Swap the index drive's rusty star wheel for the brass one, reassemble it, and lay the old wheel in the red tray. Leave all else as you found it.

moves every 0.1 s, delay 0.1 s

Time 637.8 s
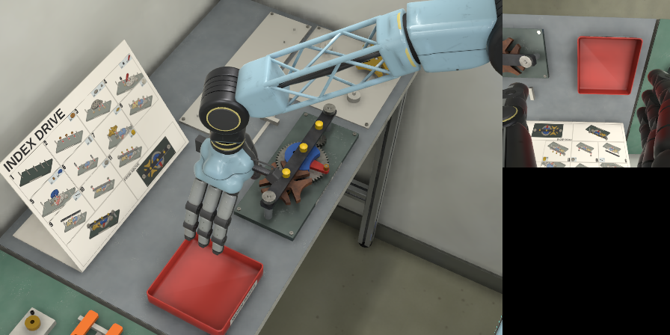C551 R490788462499600500449500414153t500408676i530590678m500590678r470590678e595671451

hold
R501500499
R503500498 B502500500
R505500497 B505500500
R506500497 B508500500
R507500496 B510500500
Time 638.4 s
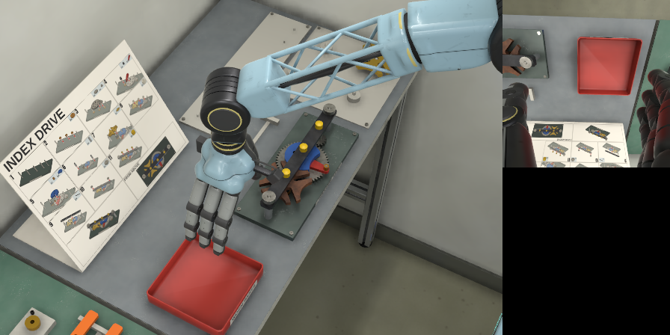C551 R490788461499600500449500414153t500408676i530590678m500590678r470590678e595671451

R509499495 B511500500
R511500493 B513500500
R513500493 B514500500
R513500493 B515500500
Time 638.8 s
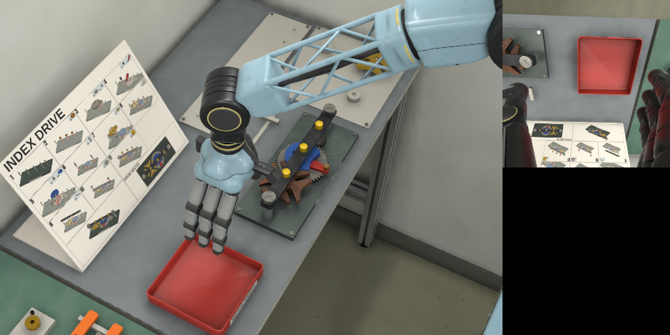C551 R490788462499600500449500414153t500408676i530590678m500590678r470590678e594669452

R513499493 B515500500
R513499492 B515500500
R512500493 B515500500
R512500493 B514500500
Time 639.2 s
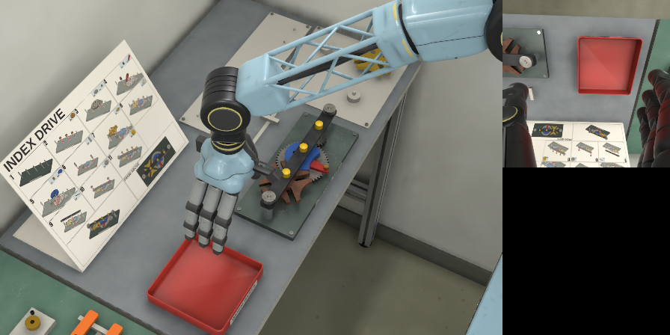C551 R490788462499600500449500414153t500408676i530590678m500590678r470590678e593666453

R511500494 B513500500
R510500494 B511500500
R507499496 B509500500
R506499497 B507500500
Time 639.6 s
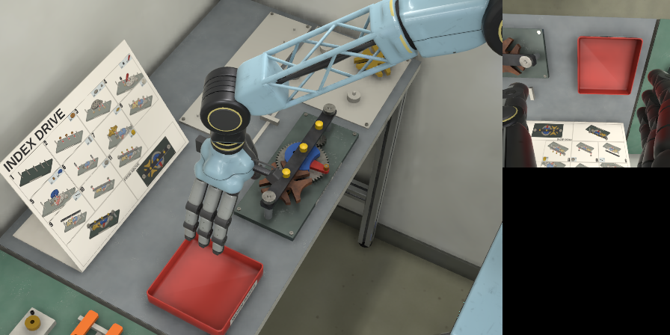C551 R489788462499600500449500414153t500408676i530590678m500590678r470590678e592664455

R504500498 B505500500
hold
R501500499
hold
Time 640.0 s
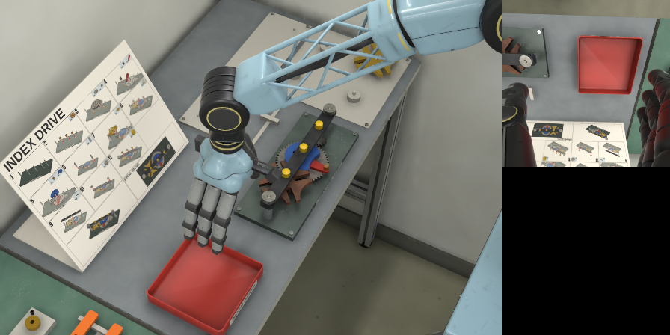C551 R489788462499600500449500414153t500408676i530590678m500590678r470590678e592664455

hold
hold
Ri500501500r500501500
Ri500508497r500508497
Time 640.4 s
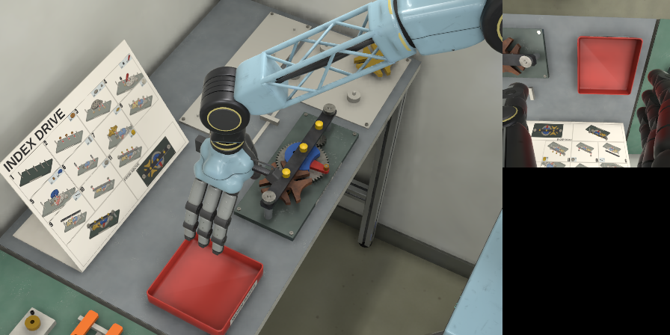C551 R490788462499600500449500414153t500408676i530591678m500590678r470591678e592664455

Ri500517491r500517491
Ri500528483r500528483
Ri500523485r500523485
Ri500517488r500517488
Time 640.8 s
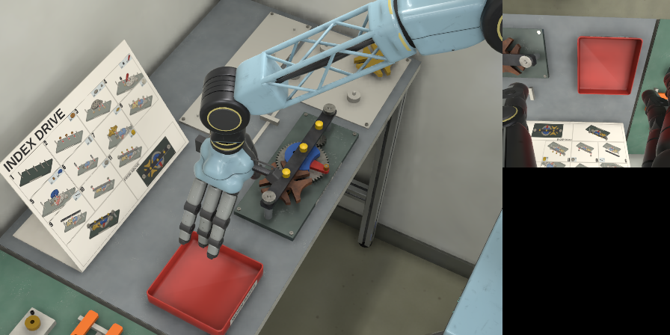C551 R490788462499600500449500414153t500407676i530616664m500590678r470616664e592664455

Ri500509493r500509493
hold
hold
R507503511t500503500m500498500
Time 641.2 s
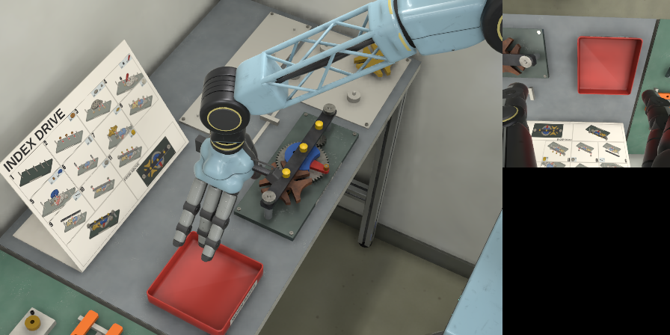C551 R490788462499600500449500414153t500407676i530624658m500590678r470624658e592664455

R514506522500501500500t500506500m500494500
R519508532500507500500t500509500m500491500
R522509538500516500500t500510500m500490500
R523510539499528501500t500510499m500490499
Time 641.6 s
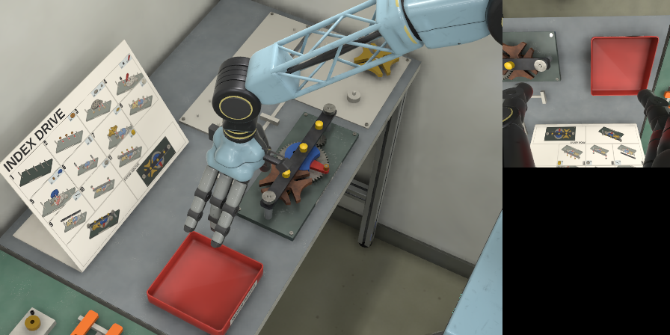C551 R496791472499600500442500418144t500415676i530623658m500582679r470623658e594663457

R523510538499538501500t500509499m500490499
R523510537500542501500t500507500m500490500
R522510537500542500500t500506500m500490500
R522510537500542501500t500506500m500489500
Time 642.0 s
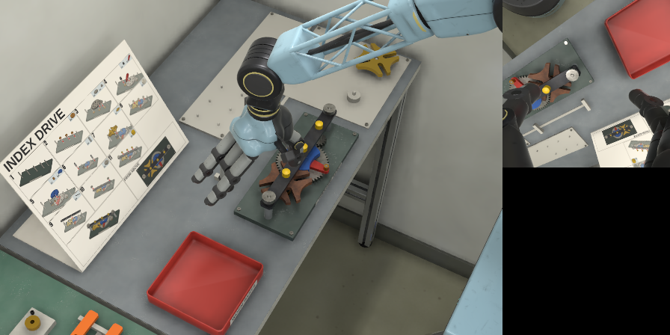C551 R507796491498600499404498470119t500426676i530623658m500568678r470623658e599662459

R522510538500542501500t500507500m500489500
R523509537500542501500t500508500m500489500
R522509537501542501500t500508499m500489500
R522510536501542500500t500509499m500488499
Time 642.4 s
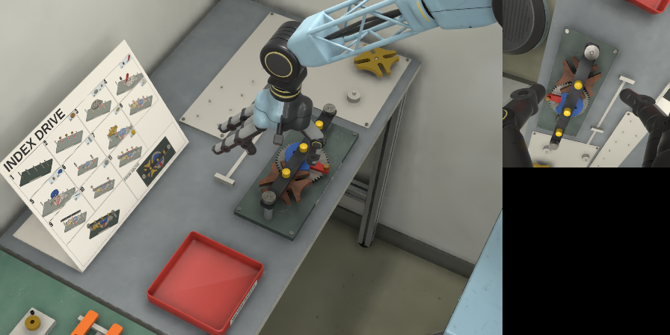C551 R515800506496600501404496527100t500433676i530623658m500556678r470623658e600661460

R522510536501541500500t500509500m500488494
R522510537502541501500t500509500m500488489
R522510537502542501500t500509500m500489485
R522510537502542500500t500509500m500490488
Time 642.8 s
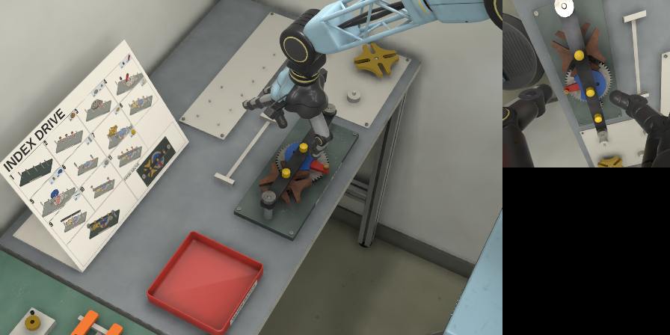C551 R525804522496600504439494579074t500443676i530623658m500540670r470623658e598662462

R521511537502539500500t500509497m500491493
R522512538501526500500t500510492m500491498
R522515538501512500500t500511487m500494499
R518520531501504500500t500511485m500495500
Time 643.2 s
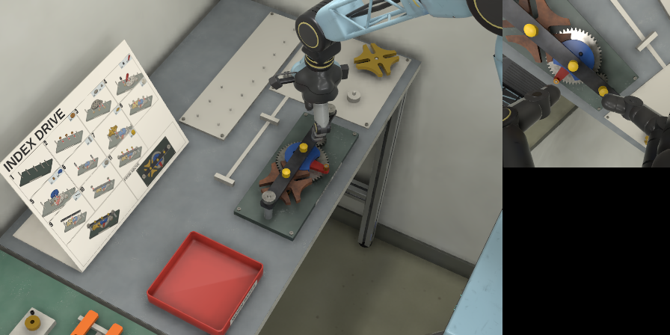C551 R535809539499600506483494598050t500455671i530623658m500528660r470623658e594665466

R513524521t500510489m500496500
R508524512t500509494
R504520506t500507498
R501511502t500506500
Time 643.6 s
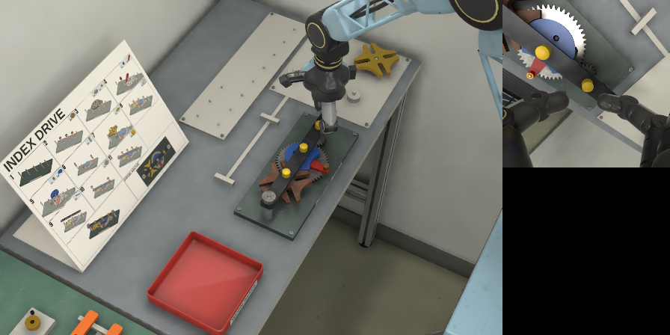C551 R540819547499600506485494599033t500468657i530623658m500524660r470623658e589669474

Rt500505501
Rt500503500i500501499m500497499r500501499
Rt500505499i500498501m500492497r500498501
R500502500t500502500i500501498m500501500r500501498
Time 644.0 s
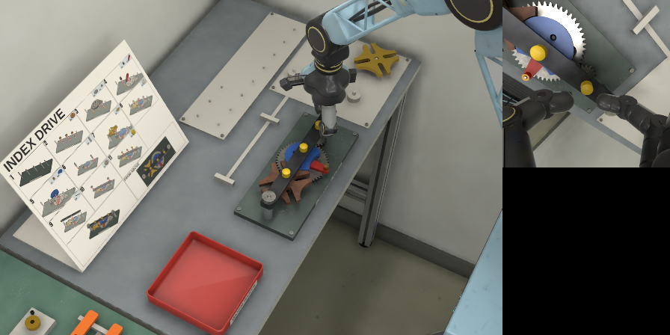C551 R540821547499600507485493599026t500473658i530623659m500522660r470623659e588670476

R499509500i500504496m500503501r500504496
R498516501i500503497r500503497
R498517501
R499513501i500503497r500503497
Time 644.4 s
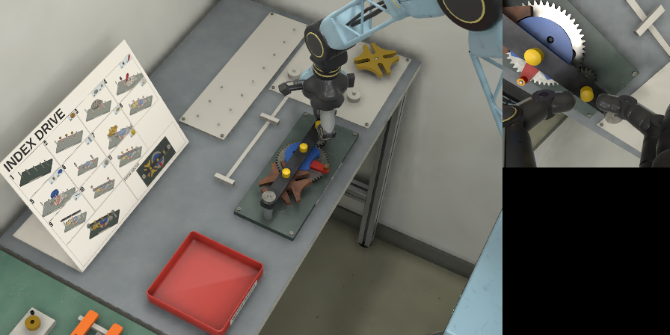C551 R539826548499600507485493599025t500474658i530619662m500523660r470619662e586672477

R500507500i500503497r500503497
Ri500503497r500503497
hold
Rt500499501
Rt500501501i500509492m500498500r500509492
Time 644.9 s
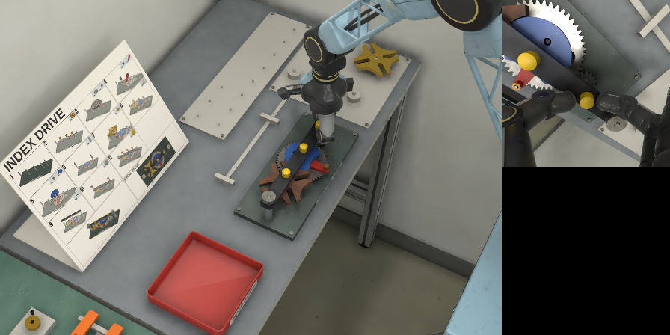C551 R539828548499600507485493599025t500475657i530616665m500523660r470616665e584673479

R500502500500498500500t500504501i500509492m500495500r500509492
R500502500500496500500
Rt500504501m500495500
Rm500501500
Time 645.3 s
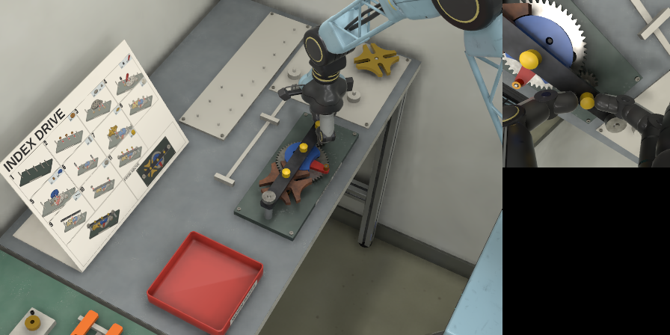C551 R539828548499600506482493598018t500478657i530620661m500520660r470620661e584673479

Rt500502501m500501500
Rt500503501
Rt500503501
Rt500503501
R500502501t500504498i500503497m500489495r500503497
Rt500510494i500499500m500478488r500499500
Rt500515490i500496503m500471481r500496503
Ri500495504m500474483r500495504
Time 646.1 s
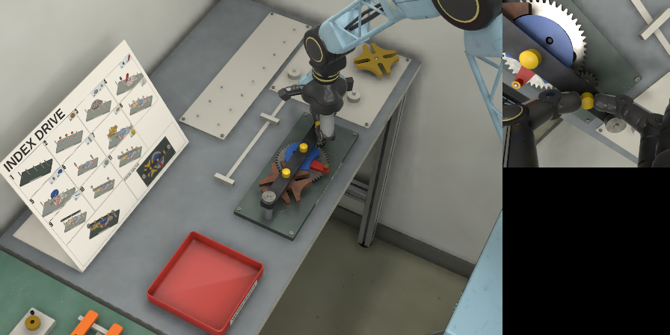C551 R539828548499600506482493598012t500482657i530618663m500518659r470618663e584673480

Rt500516491i500496503m500473484r500496503
Ri500497502r500497502
hold
R500500500
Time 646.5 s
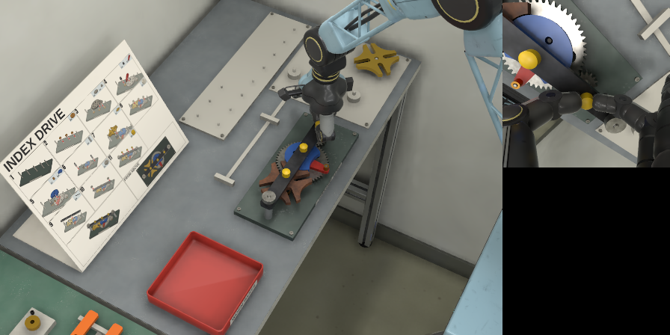C551 R539828548499600506482493598011t500483656i530608670m500517659r470608670e584673480

R500498500i500501499r500501499
R500497500
R500497500
R501496500
hold
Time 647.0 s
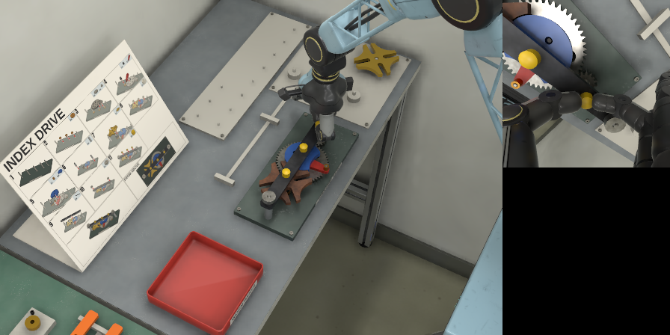C551 R539828548499600507482493598011t500482657i530603673m500516659r470603673e584673479

hold
R500500500
hold
hold
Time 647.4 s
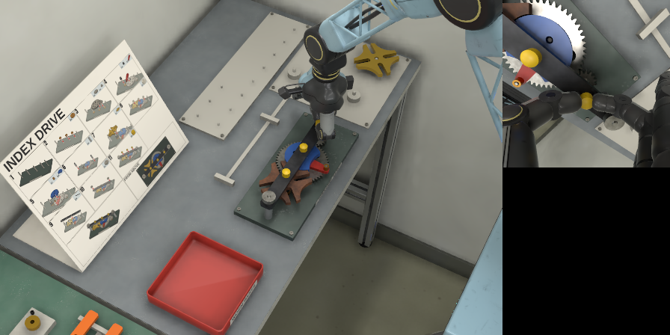C551 R539827548499600507482493598011t500483657i530603673m500517659r470603673e585673479

R500489500t500513492i500504497m500478487r500504497
R499480503500499500500t500511494m500481490
R493481516500495500500t500509495m500484491
R486489532500491500500m500485492
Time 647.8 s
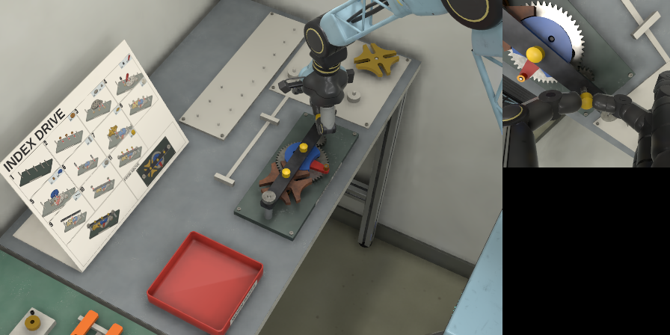C551 R539821549498600507480493598011t500482657i530602674m500517660r470602674e587671477

R482497542500487500500t500508496m500487493
R481500544500483500500t500507496
R481503545500482500500t500506497m500488494
R480506545500482500500
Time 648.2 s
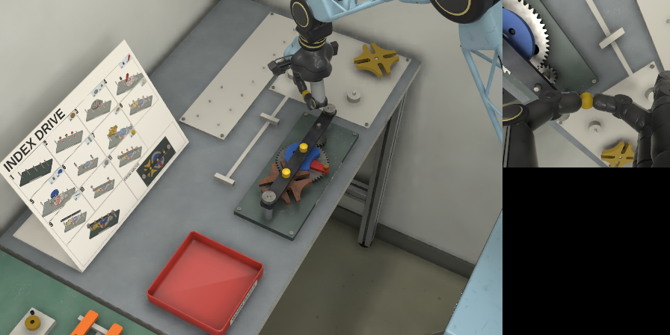C551 R531820567498600506459494591012t500482657i530601674m500517660r470601674e584676487

R481508545500481501500m500489494
R481510544501481501500
R481512544501482501500
R481513543500482501500
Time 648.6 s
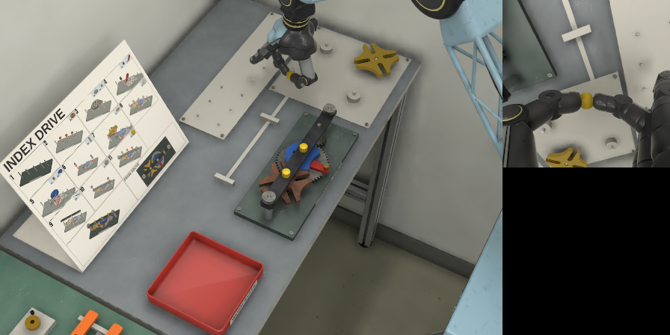C551 R522824586496600505435494576012t500482657i530601674m500517660r470601674e580688503

R481513544500481501500t500506497
R481514544501482501500
R480514544501486501500
R480514545501490501500
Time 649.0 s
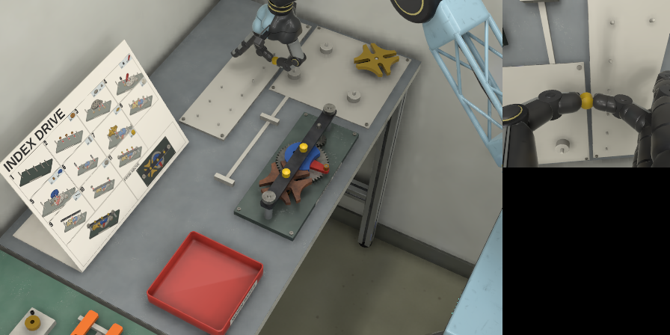C551 R514830606495600503417494556012t500482657i530601674m500517660r470601674e577703519

R481516543501495501500
R483518537501498501500
R488520526
R493523515
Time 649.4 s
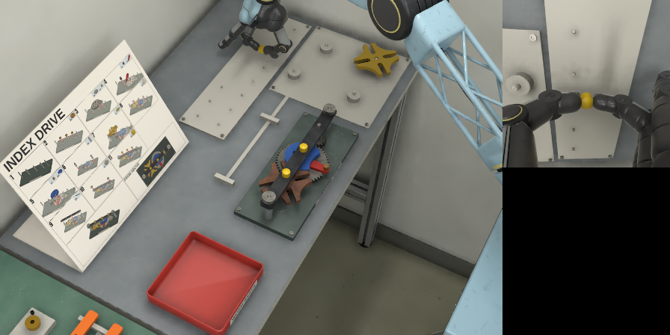C551 R506838624495600503413494549012t500482657i530601674m500517660r470601674e572729533

R497520506
R499514501
R500506500
hold
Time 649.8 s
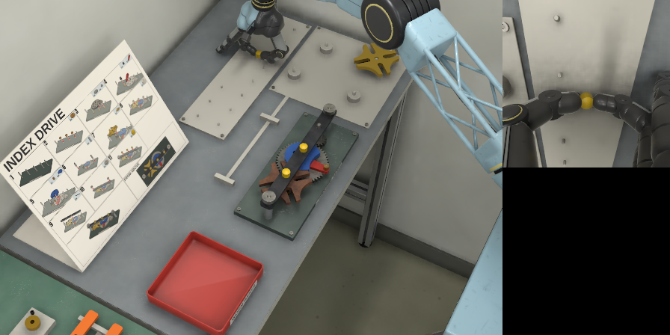C551 R505844626494600503413493549012t500482657i530601674m500517660r470601674e571734535

hold
hold
R500501500t500503499i500504498m500494498r500504498
R500502500t500500499i500501500m500499500r500501500
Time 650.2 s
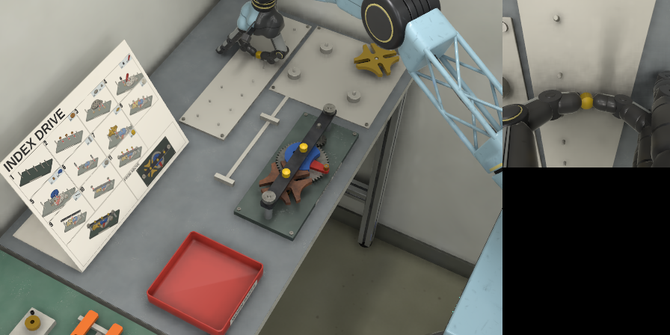C551 R505845626494600504413493549012t500482657i530602674m500518660r470602674e571733535

Rt500499500m500501500
Rt500499500
Rt500499500
Rt500498500i500502499m500501499r500502499
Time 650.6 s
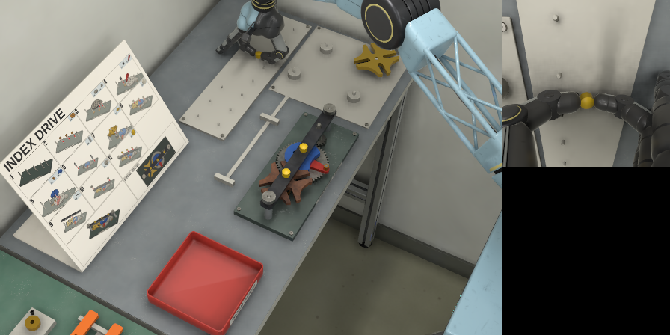C551 R505845626494600504413493549015t500481656i530601675m500519661r470601675e571733535

Rt500494501i500505497m500505500r500505497
R500500499t500489501i500511493m500509499r500511493
R501489497t500485502i500515490m500509500r500515490
R502477492500501500500t500486502i500517487m500505500r500517487
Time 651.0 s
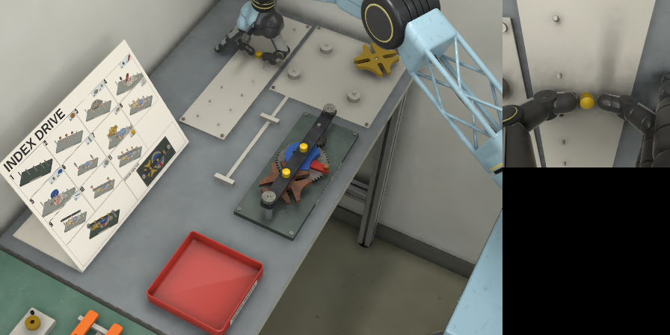C551 R505844625494600503413493549027t500475657i530608671m500525660r470608671e571733535

R505469480500503500500t500495501i500511491r500511491
R508469468500507500500t500501500i500509493r500509493
R511474457500512500500i500508493r500508493
R513479450500517500500i500508493r500508493
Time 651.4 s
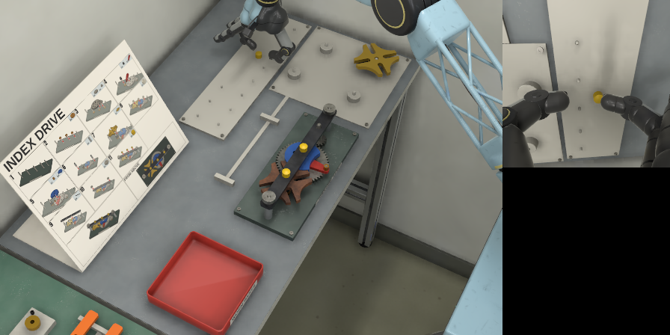C551 R508832615494600505418492556038t500467657i530619662m500528660r470618663e573719528

R514482446499520499500i500505496r500505496e500453457
R514482443499521499500r500503497
R514482442499522499500
R515482441499522499500
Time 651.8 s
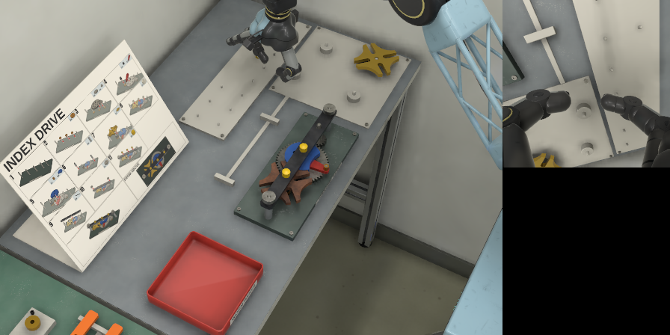C551 R514824591495600506438492578037t500469658i530624657m500528660r470624658e575697509

R515484441499521499500
R515486441499521499500
R515490441499521499500
R515495441499521499500
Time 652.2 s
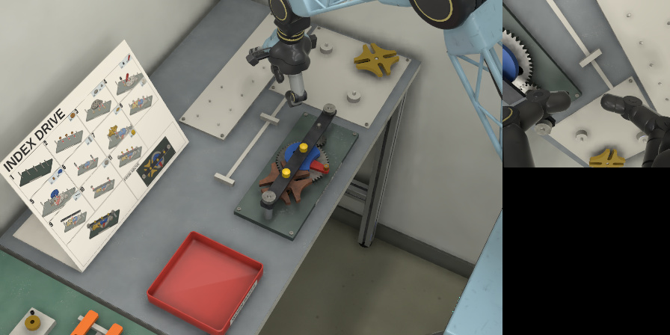C551 R520818565497600507467492594037t500469658i530624657m500528660r470625657e578681489

R513499444499516499500
R512501449499507499500
R511503456499502499500
R509504463
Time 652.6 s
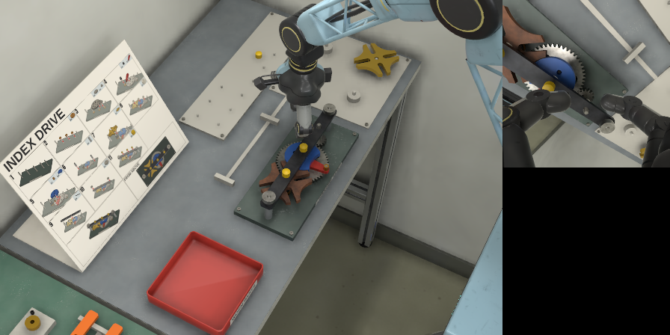C551 R527818540498600508485492599037t500469658i530624657m500528660r470625657e584670470

R507506472
R505508480
R503507488
hold
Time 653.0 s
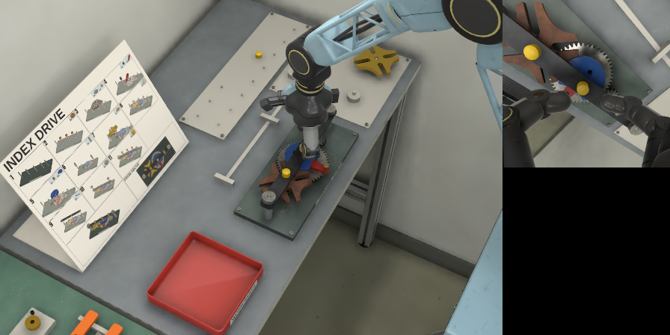C551 R529820530498600507485493599037t500469658i530624657m500528660r470625657e586668466

hold
R500510501t500501500m500499500
R500519501t500504500m500496500
R499520501t500505500m500495500
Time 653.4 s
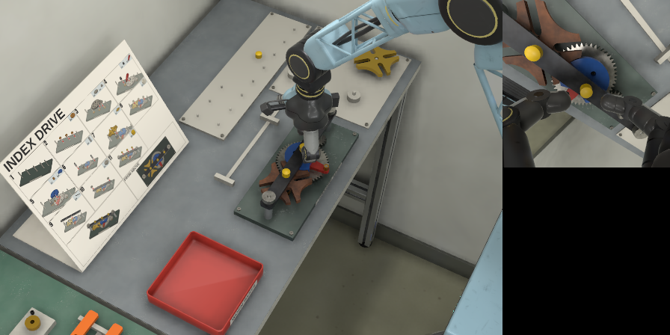C551 R529825530499600507485493599035t500470658i530624657m500527660r470625657e583670468

R500515501m500495500
R500508500t500503500m500495500
Rt500502501m500495500
Rt500502501m500495500
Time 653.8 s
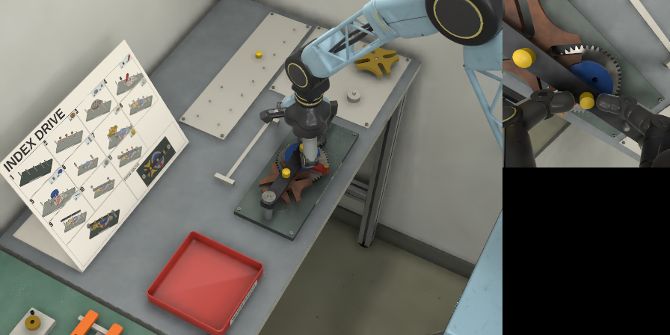C551 R529828530499600506485493599025t500474657i530624657m500522660r470625657e581672470

R500502501t500503501m500495500
Rt500503501m500499500
Rt500504501m500501500
R500502500
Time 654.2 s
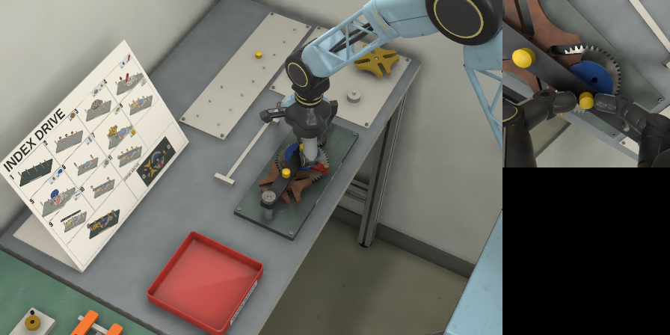C551 R529828530499600506485494599019t500478657i530624657m500520660r470625657e581672470

Rt500504501
hold
Rt500503501
Rt500503501
Rt500498500m500499499
Rt500504498i500497502m500488494r500496503
Rt500510494i500494505m500478487r500493506
Rt500516491i500493506m500473483r500492506
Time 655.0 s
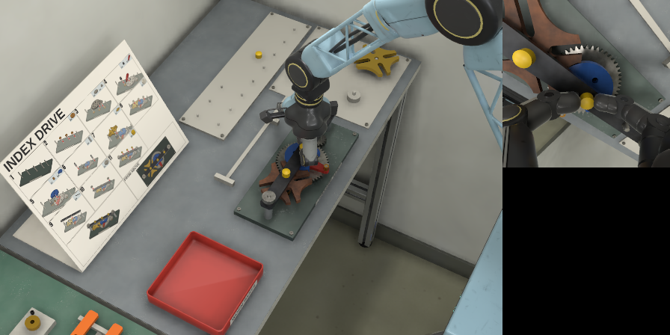C551 R529828530499600506485493599013t500481656i530622659m500518659r470622659e581672470

Ri500492506r500492506
Rt500516492i500492506m500474485r500492506
Ri500492506r500492505
Ri500492505r500492505
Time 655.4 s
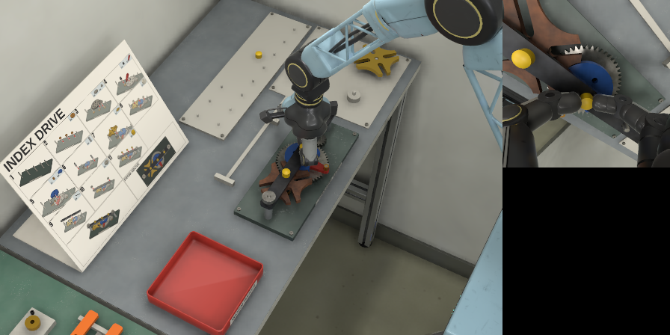C551 R529829530499600506485493599012t500482656i530613666m500517659r470613666e581672470

Rt500516491i500492505m500474484r500492505
Ri500492505r500492505
Ri500492505r500492504
Ri500493504r500491504
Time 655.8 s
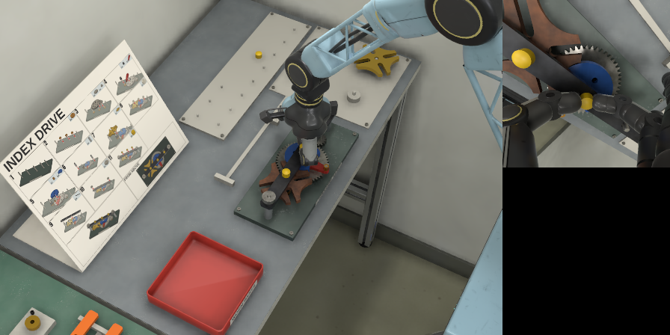C551 R529828530499600507485493599011t500482656i530603673m500517659r470602673e581672470

Ri500496502r500493504
R500500500
R500498500
R500497500i500499500
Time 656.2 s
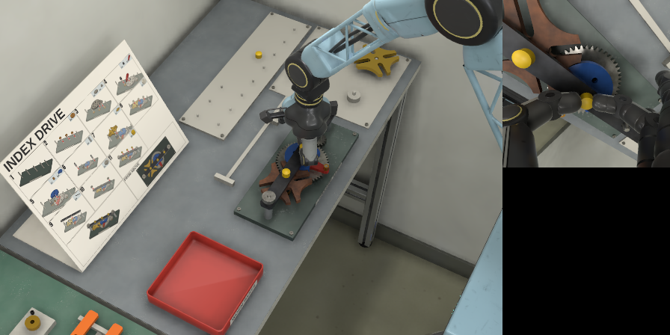C551 R529828530499600507485493599011t500482657i530598675m500517659r470595676e581672470

R500497500
R500496500i500498501
Ri500497501
hold
hold
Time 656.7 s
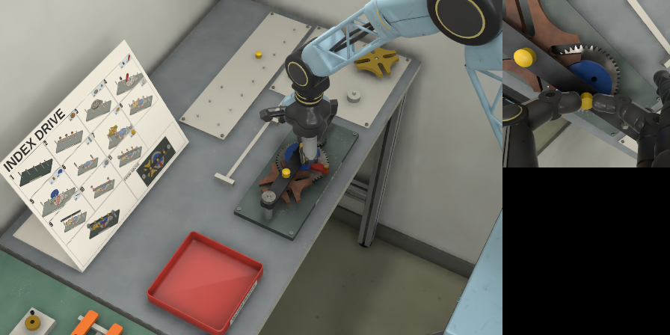C551 R529827530499600507485493599011t500482657i530595676m500517659r470595677e582671469

R500500500
hold
hold
hold
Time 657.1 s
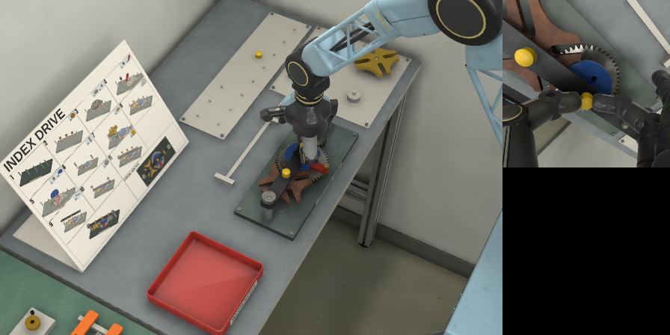C551 R529827530499600507485493599011t500482657i530594676m500517659r470595677e582671469

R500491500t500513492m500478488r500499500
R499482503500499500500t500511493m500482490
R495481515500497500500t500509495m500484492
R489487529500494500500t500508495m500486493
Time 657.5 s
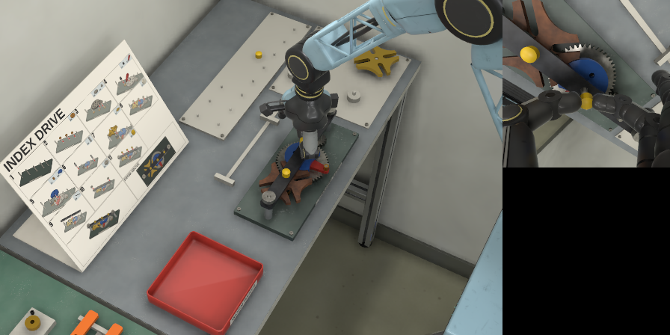C551 R529822531498600507484493598012t500482657i530594676m500517659r470594677e584670468

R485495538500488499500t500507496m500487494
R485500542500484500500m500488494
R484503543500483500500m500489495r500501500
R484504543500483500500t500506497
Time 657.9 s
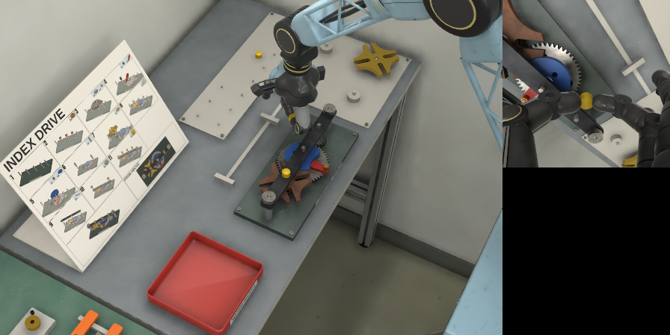C551 R522820548498600506466493594012t500482657i530594676m500517660r470594677e582674476

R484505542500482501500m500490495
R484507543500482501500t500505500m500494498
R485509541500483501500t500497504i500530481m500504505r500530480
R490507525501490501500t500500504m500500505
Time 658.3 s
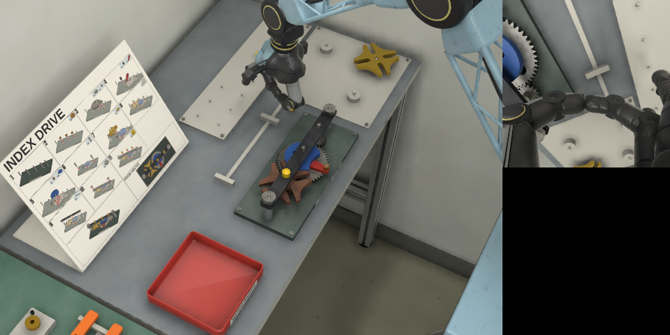C551 R514823569496600505439494579000t500487655i530601673m500508657r470601673e577685495

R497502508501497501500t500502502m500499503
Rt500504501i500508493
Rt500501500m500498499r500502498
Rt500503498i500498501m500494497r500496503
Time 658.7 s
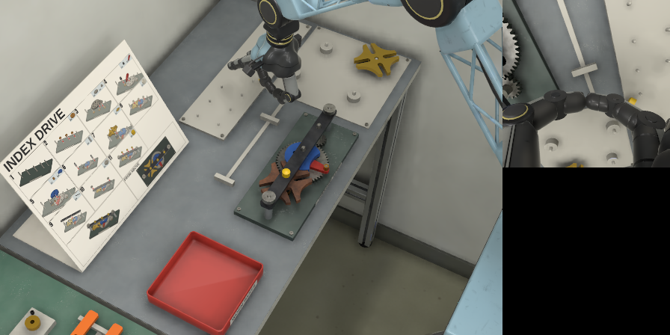C551 R514824571496600505437493577000t500488658i530624657m500508661r470624657e577686496

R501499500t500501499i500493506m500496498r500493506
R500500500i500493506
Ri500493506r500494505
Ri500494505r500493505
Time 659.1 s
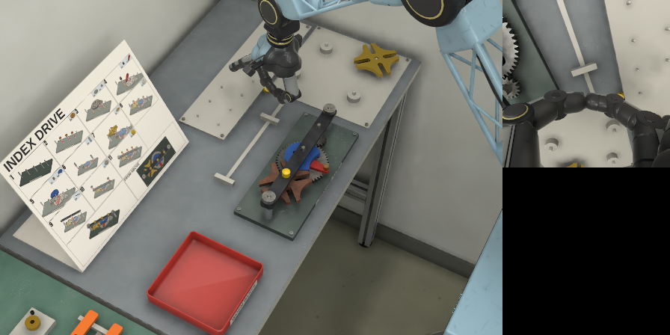C551 R514824571495600505437493577000t500488658i530618663m500508660r470618662e577686496

R499501505501508499500t500499500i500497502m500500499r500496503
R498504514503520498500t500491501i500503497m500509500r500503498
R496508520504528498500t500484501i500509492m500518500r500510492
R497509523504531497500t500483500i500510492m500519500r500510492
